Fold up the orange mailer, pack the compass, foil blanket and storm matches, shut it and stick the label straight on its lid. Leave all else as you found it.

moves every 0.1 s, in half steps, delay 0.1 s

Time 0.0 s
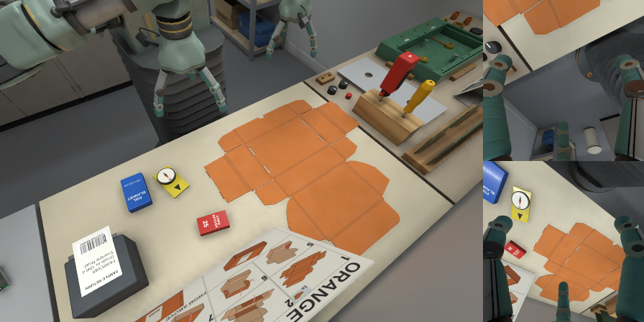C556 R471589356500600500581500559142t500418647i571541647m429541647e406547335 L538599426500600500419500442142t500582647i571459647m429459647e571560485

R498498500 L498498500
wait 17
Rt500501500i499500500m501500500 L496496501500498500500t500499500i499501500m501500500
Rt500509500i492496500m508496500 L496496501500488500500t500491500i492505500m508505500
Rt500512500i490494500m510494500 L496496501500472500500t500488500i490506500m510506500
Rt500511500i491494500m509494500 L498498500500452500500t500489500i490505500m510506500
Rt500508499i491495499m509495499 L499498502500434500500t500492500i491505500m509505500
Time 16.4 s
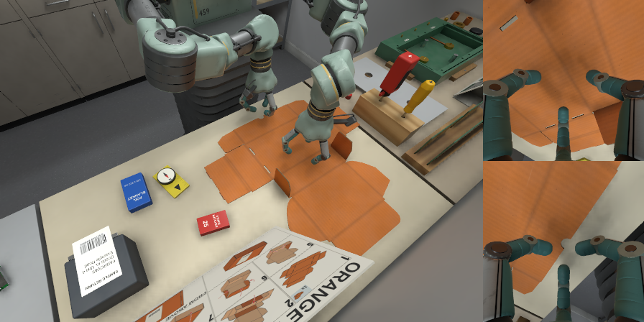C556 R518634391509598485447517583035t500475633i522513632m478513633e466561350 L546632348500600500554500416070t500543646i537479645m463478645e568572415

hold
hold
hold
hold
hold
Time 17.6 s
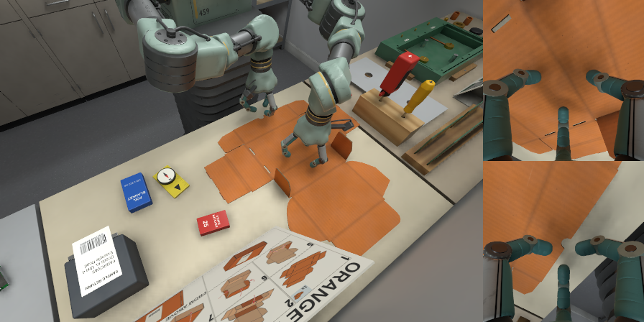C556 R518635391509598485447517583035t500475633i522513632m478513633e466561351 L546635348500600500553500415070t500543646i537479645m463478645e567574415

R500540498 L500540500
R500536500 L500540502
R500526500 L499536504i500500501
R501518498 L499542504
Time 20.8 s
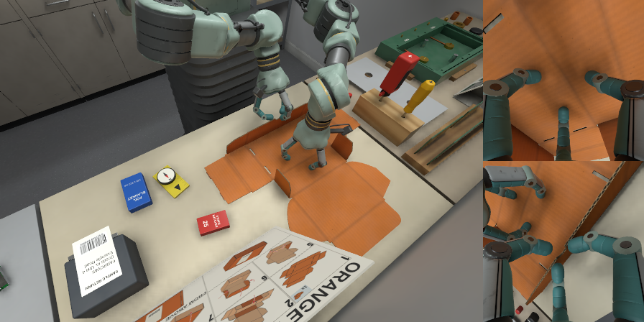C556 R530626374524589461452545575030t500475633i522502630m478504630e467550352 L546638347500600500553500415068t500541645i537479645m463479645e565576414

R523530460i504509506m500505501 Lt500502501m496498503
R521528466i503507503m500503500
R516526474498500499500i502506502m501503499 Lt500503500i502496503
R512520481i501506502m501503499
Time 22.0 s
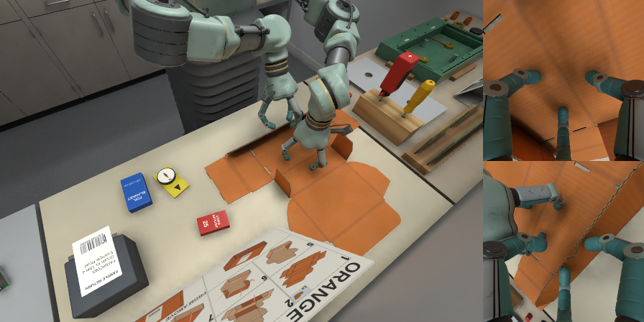C556 R533623368525588461452547575064t500463639i537526643m467521641e465547351 L546638347500600500553500415069t500542645i537478645m463478645e565576414

R393486517529500518500t500495501i497494500m493501504e413484469 L497520513500490500500t500495499i493504499m507504499
R379492520531500519500t500503500i494493498m498499502 L498496519500480500500t500488497i484509496m515509496
R374494523534500521500t500505500i496496499 L497484531500462500500t500478493i473515490m526515490
R373492528534500521500t500503501m504497498 L498472544500446500500t500473490i469517484m531518484
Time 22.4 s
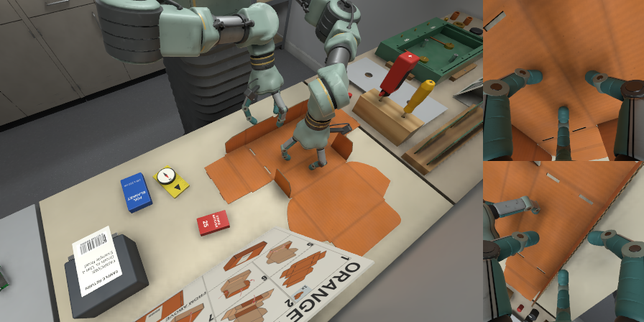C556 R516620370516595474449530580073t500457642i537522644m458523646e450545346 L546639348500600500558500419052t500536644i528484643m471483643e568576416

R372490532532500521500m505498497 L496470554498432499500t500482491i479512487
R376492531531500519500m505498497 L496476561500422498500t500491493i489506487m512507487
R393494525527500518500 L494490563500416500500t500500497i501499494m500499494
R418498519522500515500 L495500559500414500500t500508499i510492500m490493500
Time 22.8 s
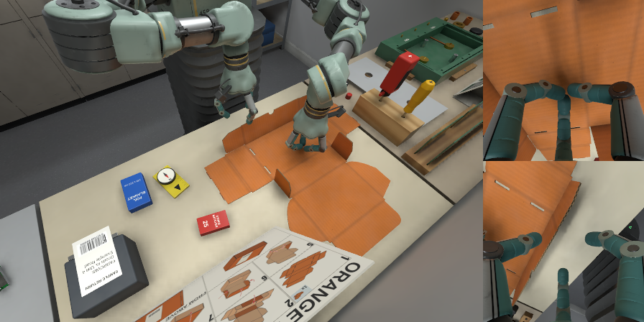C556 R496619375506600492447510584067t500459643i536521643m464521643e433546343 L546635356500600500584499446002t500513634i507498629m493498629e575578422

R451498511514500509500 L497510556500416500500t500514501i517488505m483489505e528528532
R475498508 L498518554500422500500t500512500i516490506m484490505e526524531
L498522546500438502500e520520526
R497498505500500502500 L498524535500456502500e512518518
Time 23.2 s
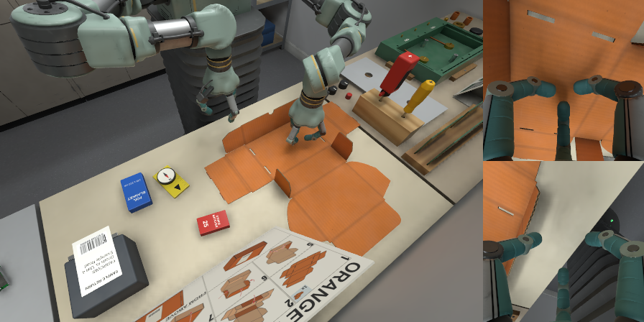C556 R487619376501600500446501584066t500459643i536521643m464520643e427547343 L545636364501600500599499484031t500525634i520489631m480489632e579581426

L499518521500474500500
R500500502 Lm499500500
hold
hold
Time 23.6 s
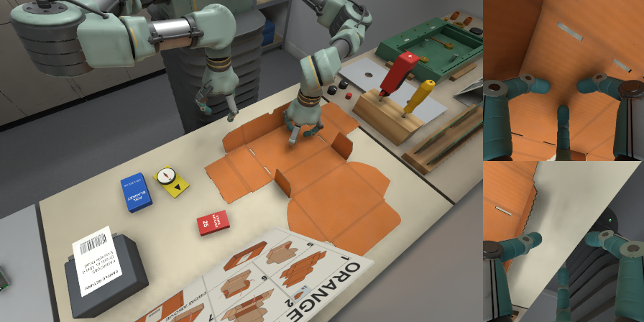C556 R487619377500600500446500584066t500459643i536521643m464520643e427547343 L545640368500600500600500504040t500528633i524486633m476486632e581583429

hold
R500516500 L500514500
R500538498 L501528498
R499560494 L501540498
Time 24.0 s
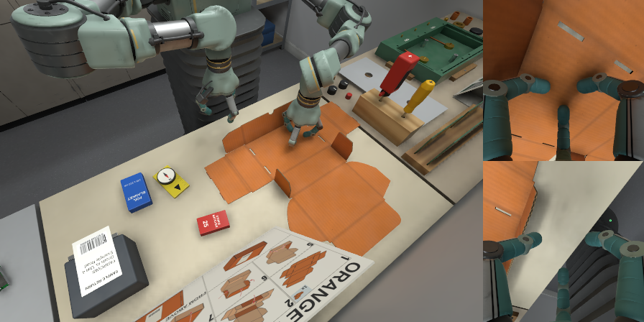C556 R487622376500600500446500584066t500459643i536521643m464520643e428549342 L545642368500600500600500505040t500528633i524486632m476486632e581584429

R498570490 L502540500
R493566479 L502540500
R492552465
R497532451 Lt500498501i497501501m503502501
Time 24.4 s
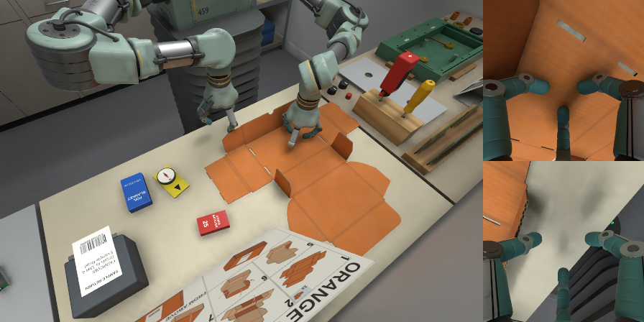C556 R486632374500600500446500584066t500459643i536521643m464520643e427556342 L545642368500600499600500505040t500528630i525486630m476486630e580585429

R503516442 Lt500494499i492504498m507504498
R515506439 L500536502t500491498i488506496m511507495
R523502439 Lm510507496
R537498448 Lt500496502i495503500m505504500
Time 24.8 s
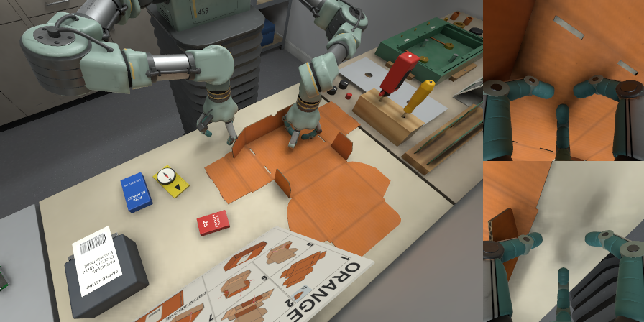C556 R487635366500600500446500584066t500459643i536521643m464520643e424556342 L545644367501600499600499505024t500521626i517490626m484490626e580585428

R548496458e535492500 Lt500501505i501500504m499500504
R558496468t500499500e551492500 Lt500503505i504498505m495497505
R565498481t500499500i499499500m501500500 Lt500505506i506497506m493496506
R570498494t500504499i495497499m505497499 Li507496506m492496506
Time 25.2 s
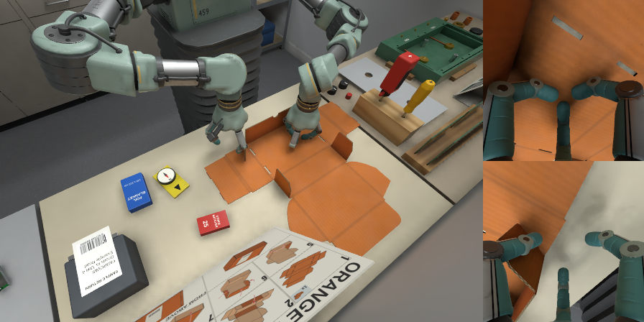C556 R494634359500600500446500584066t500459643i536521643m464520643e428556342 L546644367501600499600499505018t500520626i514492625m487492625e580586428

R572502510t500508498i490494497m511494497 Lt500506506i508496506m491495506
R567504523t500516495i481489493m520489493
R559506531t500516494i480489491m520489491 Lt500506506i509495506m491495506
R546508530t500518491i479488487m520487487 Lt500506506
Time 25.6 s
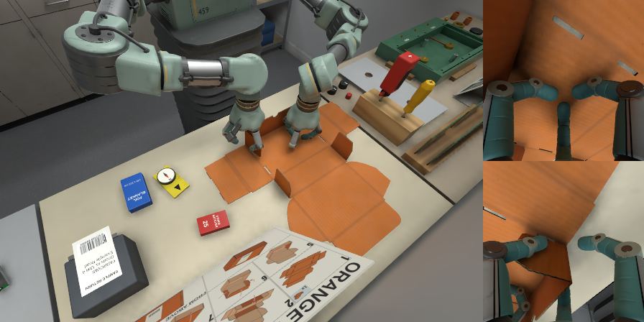C556 R506635361499600500446499584032t500473639i519511638m483515638e442556343 L545644367501600498600499505021t500521626i515492626m485492626e580585429

R534506523t500513491i485491480m513487479 Lt500506506m492495506
R529506518t500508491i487495486m505490488 Li508495507
R528504514t500502495i492497492m499498497 Lt500506506
R528498514t500498502i496500502m497501506
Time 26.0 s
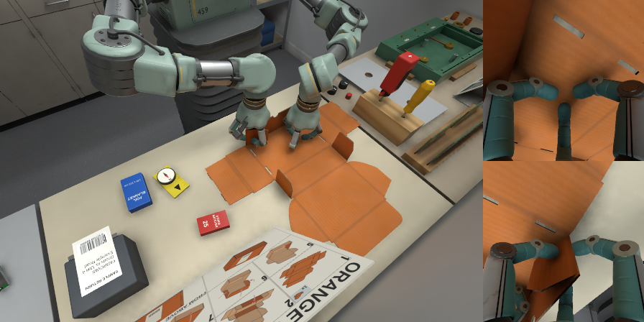C556 R510637365500600500446499584011t500484630i511508627m494509625e447558344 L545643367501600499600499505022t500522626i515493626m483492626e580585429

R519498510t500497505i498496505m503499508
R512498509t500501498i500497507m503499505 Li509494506
R508500508t500504492i498495504m506497502 Lm493495506
R506500509t500503493i500497502m502498501
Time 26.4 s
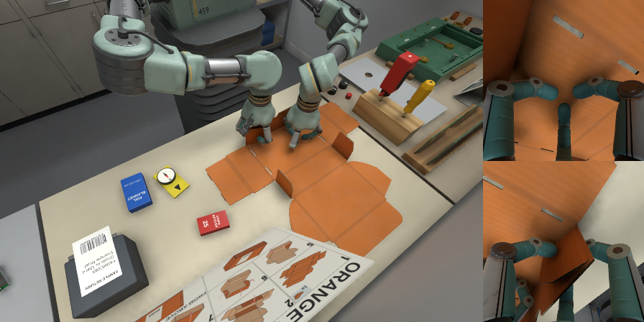C556 R512637366500600500446500584014t500482632i513509635m495510632e449558344 L545643367501600498600499505023t500522626i515492626m483492626e580585428

R506500509t500503495i498495500m502497501
R506498509t500500499i499496499m500498500
R506498507t500503498i495494499m503497500
R504498507 Li507495506
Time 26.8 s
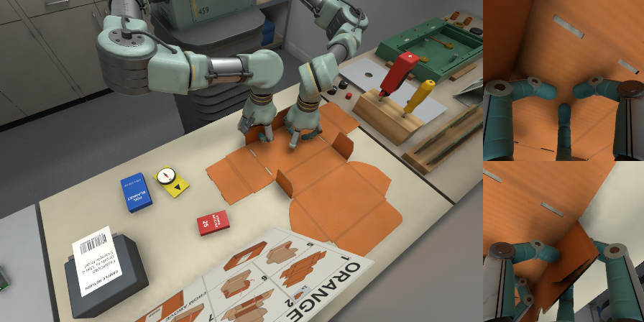C556 R513637367500600500446500584010t500485626i514507637m497508633e450559345 L545643367501600498600499505024t500522627i517491626m482491627e580585429

Rt500507499i491493498m505496500
R502498508t500508498i491492497m505495499
R502500508t500508498i490491496m505495498 L498530509
R504500507t500508497i490490494m505494497
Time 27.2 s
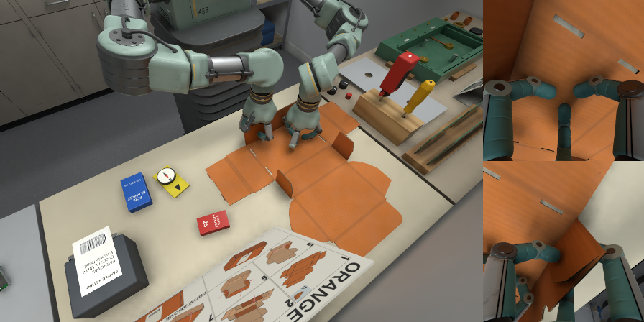C556 R513637368500600500447500585008t500487627i512507640m499508636e450559345 L545643367501600498600499505025t500522627i517491626m482491627e580585429

R503498505t500508495i489489492m506493495
R505482505t500502498i496493491m499496495
R505460505t500500501i498494490m496497494
R505424505t500500502i499494490m496498494
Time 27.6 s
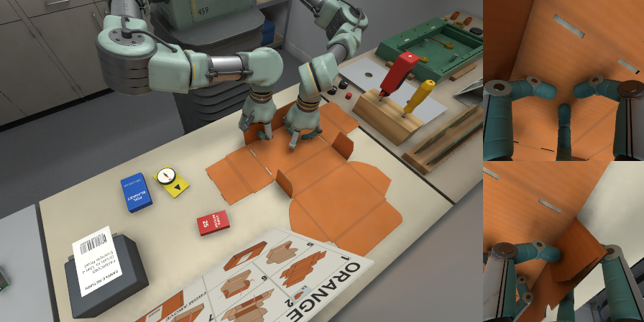C556 R513635369500600500447500585008t500485628i511506638m498508634e451558345 L545643367501600498600499505025t500522627i517491626m482491627e580585429

R503400503t500501501i500494492m496498496 L498526509
R500418500t500502499i501495494m497499497 L498510509
R500452498t500502498i501495496m497500499 L498484509
Rt500498498i501496498m498502502 L498446509
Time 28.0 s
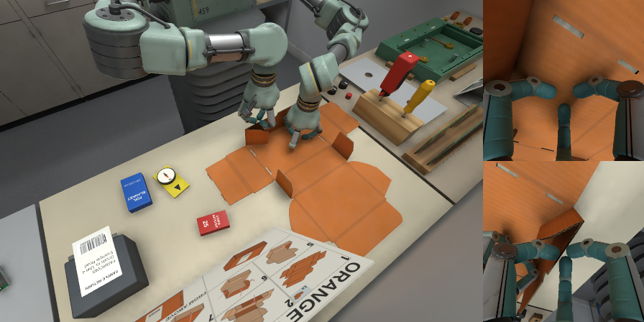C556 R514623369500600500446500584008t500486629i513502631m494507629e450549345 L545643367501600499600500504029t500524629i519489629m480490629e580585428

Rt500492500i508508502m491505503 L499408506
Rt500490502i508510503m488506503 L504380501500504500500t500501501m499499501
R499496504t500492503m489504501 L512380499500508500500
R510496498t500497503i503504501 L537402489500518500500
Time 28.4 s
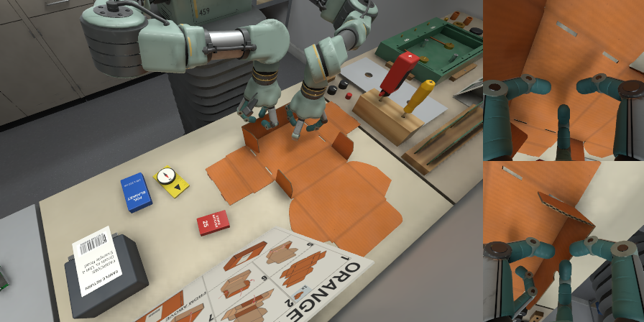C556 R514622369500600500446500584028t500476630i519510633m483512633e449549345 L546627367500600500600500503038t500527632i523487632m476487632e582574427

R528496487t500501502m497500500 L561428480500528502500
R551494474 L589456467500540502500
R568494466 L608476460500550500500
R575498462 L616492459500554500500
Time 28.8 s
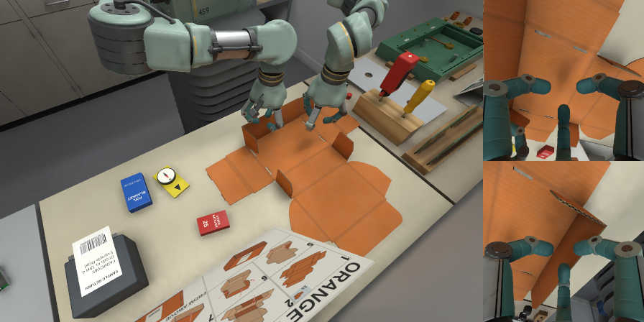C556 R521622365500600500446500584030t500477632i520511633m481512632e455548347 L558618362500600500599500483038t500527632i523487632m476487632e584564428

R571504463 L610504460500552500500
R559520470 L593524466500544500500
R544538477 L570544475498534499500
R525562486 L544558486498522499500
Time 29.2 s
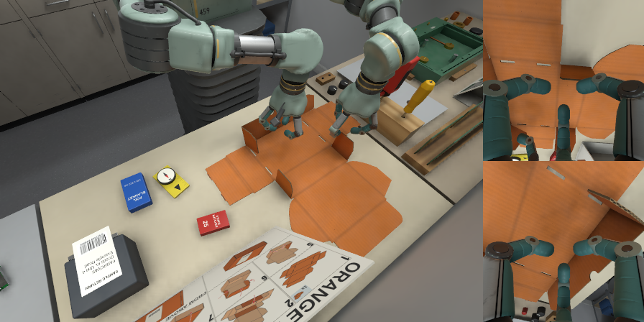C556 R531623360499600500446499584030t500477632i520511633m481512632e462550349 L573620357499600501592501460038t500527632i523487632m476487632e583562427

R513576493 L519562494t500495500i497502500m503502500
R502574500 L501548498t500494500m504502500
R499564502 L493530497i496502500m504502500
R499554502 Lt500497500i496502500m504502500
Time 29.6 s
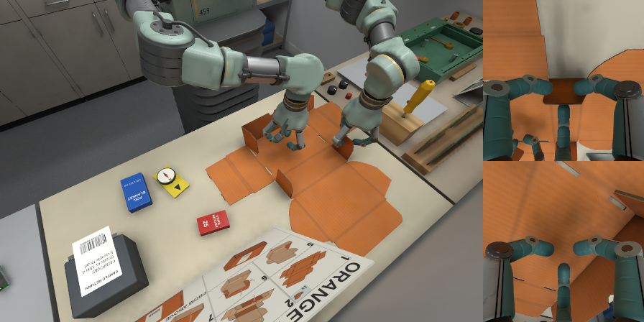C556 R533636358500600500446500584030t500477632i520511633m481512632e466559350 L577630355500600500589500454030t500522632i521488632m480489632e582568426

R499552502 Lt500498500i496502500m504502500
R498548500 Lt500498500i496502500m504502500
R498544500 Lt500501500i500500501m501500500
R496536501t500499501i500500501 Lt500497498i495503497m506503497
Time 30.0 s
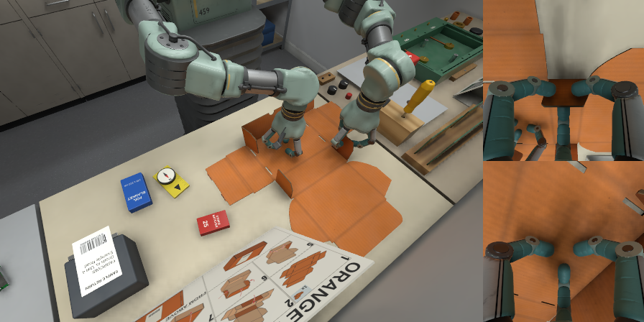C556 R533642358500600500446500584029t500478631i520511631m481512631e466563351 L577631355500600500589500454023t500520632i517490632m483491632e581568425

Rm499499502 Lt500498500i499501500m501501500
Rt500500501i499500501m500499501 Lt500496498i494503497m505503497
Rt500503500i495498499m504497499 Lt500499501i501500502m499499502
Rt500506499i491495497m508494497 Lt500497499i496502498m504502498
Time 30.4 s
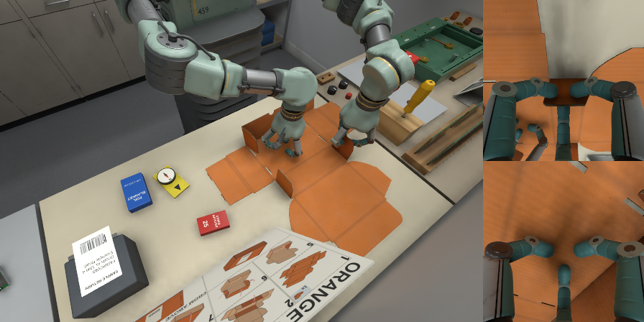C556 R534643358501600500446501584029t500478630i520512630m481512630e466564351 L577631355500600500589500454016t500517631i514492631m487492631e581568425

Rt500509498i488493495m512492495 Lt500501502i502499502m498499502
Lt500501501m498499501
Rt500502502i498498501m502498501 Lt500499501i500500502m499500502
R492522508t500497505i503501504m496501504 L501496504t500497499i497502499m503502499
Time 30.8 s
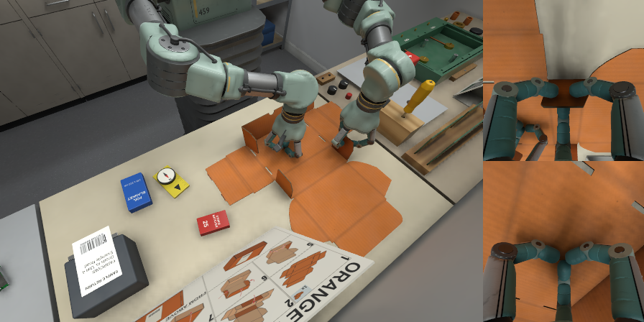C556 R534644357501600499446501584007t500486625i509506625m492505625e466564351 L577631355500600500589500454018t500517633i515492632m486492632e581568425

R494522508502498501500t500495506i505503506m494503506 L501498504500498500500t500497500i497501500m502501500
Rt500494506i507504506m492504506 L503498503t500497499i496502498m504502498
Rt500493506 Lt500492496i490506493m510506493
Ri508505506m491505506 Lt500499499i498501499m502501499
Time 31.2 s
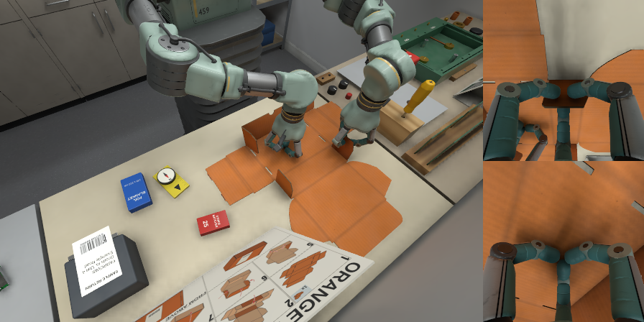C556 R534644358502600499446501584008t500486626i510505625m491505625e466564351 L577631355500600500589500455007t500512631i510495630m490494630e581568425

Rt500493507i508505507m491505507 Lt500495497i493504495m507504495
Ri508505507 Li494502497m506503496
Rt500493507i508505507m492505507 Lt500495497i492503495m508505494
R495524505501498504500i508505507m492505507 Lt500491494i487506490m514508489
Lt500489492i484507486m517510485
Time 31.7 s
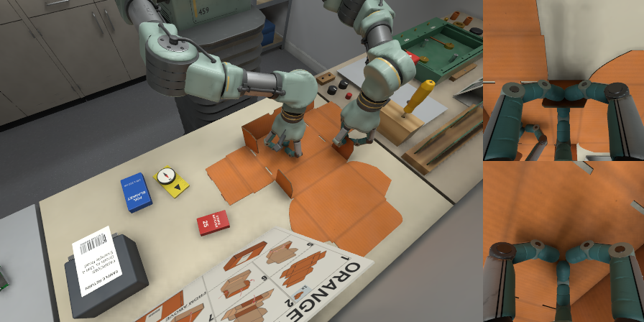C556 R534644358502600499446501584011t500485626i511506626m489506626e466564351 L577631355500600500589500455003t500510630i507498629m491495630e581568425

Ri508505507 L497496505498500500500t500487491i483508486m519511484
L496494507496500501500
Rm492505507 L492492516493500504500i483508485m520511483
L485492524487502507500e533524535
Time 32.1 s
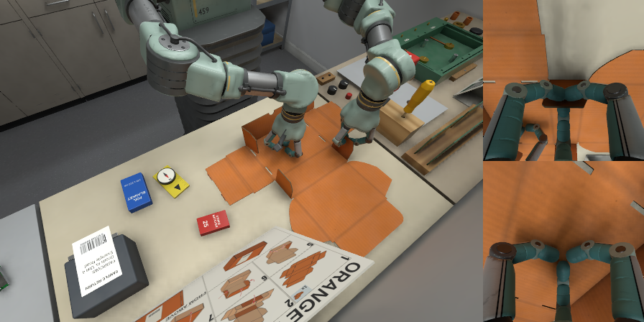C556 R534644358501600499445501584011t500485626i511506626m489506626e467564351 L577631355500600498589500455001t500509630i506499630m490495631e583569427

R495524505t500492507 L481492533484502512500e543532552
L476494538480504513500e548536563
L471500544479504515500
L468506547479504515500
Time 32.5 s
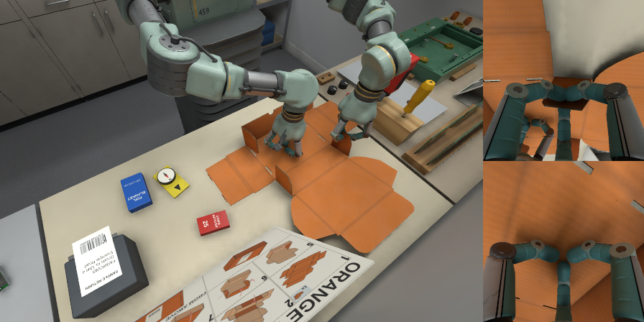C556 R534644358501600499445501584012t500485626i512507626m489507626e467564351 L575629360495599489589500454001t500509630i506499630m490496631e591573437

Rt500492506 L466512547484504512500
L465522545490506509500
L468530540
L471536534
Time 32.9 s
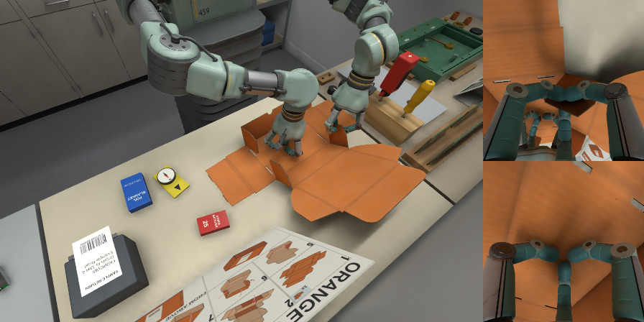C556 R534644358501600499445501584013t500485626i512507626m489508626e467564351 L571629365489597480588500453001t500509630i505499629m489496631e595577445

L476540528500504502500
L481542523
L483540514503498503500
L483536506503488505500
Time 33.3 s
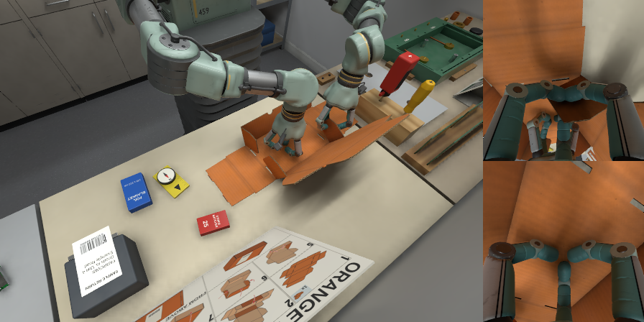C556 R534644358501600499445501584013t500484626i512507626m489508626e467564351 L567634371488597479587500451001t500508629i506499629m490494631e597582449

L478530493507462511500
L471528482509436514500
L469528474510426516500
L475530473510430516500
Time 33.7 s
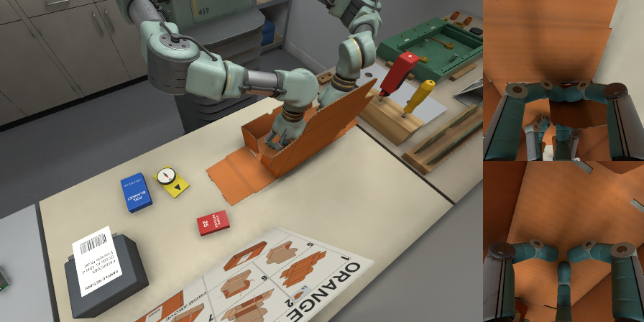C556 R534643358501600499445501584013t500484627i512507626m488507626e467564351 L564637371488597479594505467001t500508629i506499629m491493632e595585449

L485538481507452511500
L493542489
L497552497
L500558498
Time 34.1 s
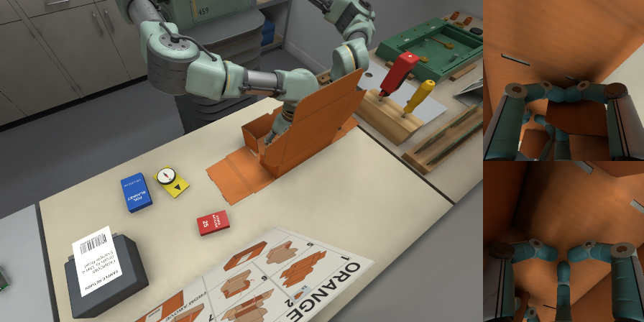C556 R534643358501600499445501584014t500483627i513507626m488507626e467565351 L561639368488597478599512498001t500508628i506498628m491492631e592590446

L500552498
hold
hold
hold
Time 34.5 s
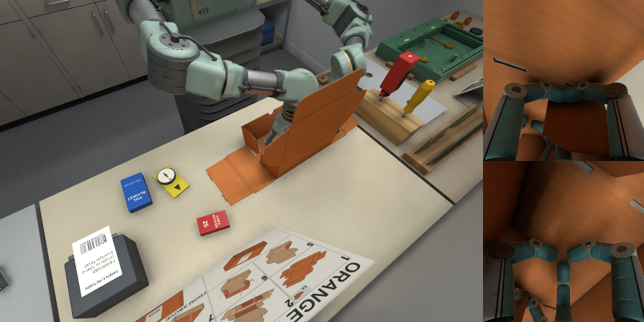C556 R534643358501600499445501584014t500483627i513507626m488507626e467565351 L561642367488597478599512499001t500508628i506498628m490493630e591591446

R495506503
R493484504t500493506i508505506m492505506
R493448506m492505506
R493414504t500494503i507504503m493505503
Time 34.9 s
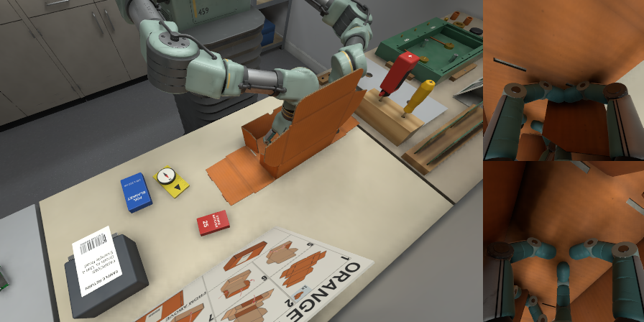C556 R533641359500600500445500583027t500478632i519510631m482510631e467563351 L561642367487597478599513498001t500508628i506498628m490493630e592591446

R491388504i504502501
R484388502501496498500t500498500 L499534502502500500500
R471402492503488497500
R455422482503480495500
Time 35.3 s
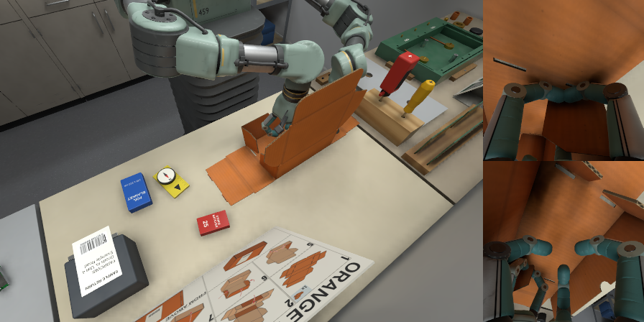C556 R531624359501600500443501582035t500475632i522512632m478513632e463551349 L561642367487597478599513499001t500508628i506498628m490493630e592591446

R431448469504468493500
R412468459506460488500
R398484450507454486500
R393492445507450486500
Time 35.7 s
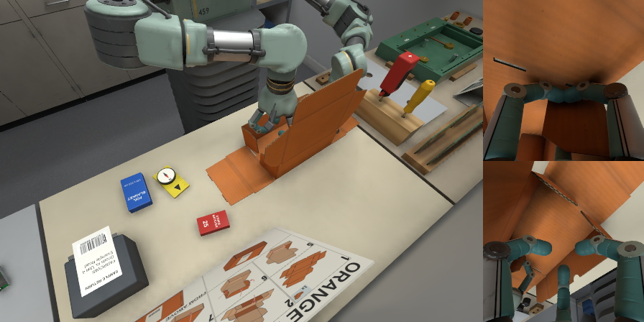C556 R519617353506600503428503569035t500474632i522512632m478513632e446547345 L561642367487597478599513499001t500508628i506498628m490493630e592591446

R392498443507448486500
R397504438505448486500
R404512432505448485500
R411522426503448485500
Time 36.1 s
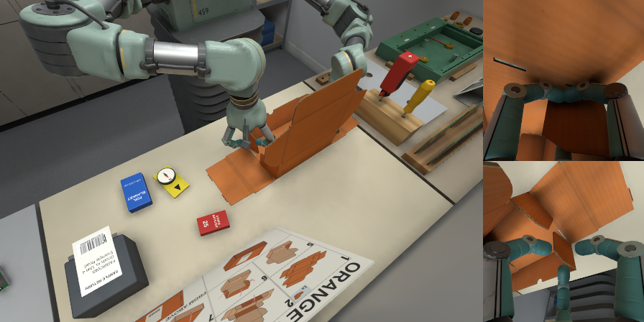C556 R502617344513599509411507546035t500474632i522512632m478513632e425549342 L561642367487597478599513499001t500508628i506498628m490493630e592591446

R420534422502450483500
R428544422500452484500
R438558430501460485500
R449568442500468490500
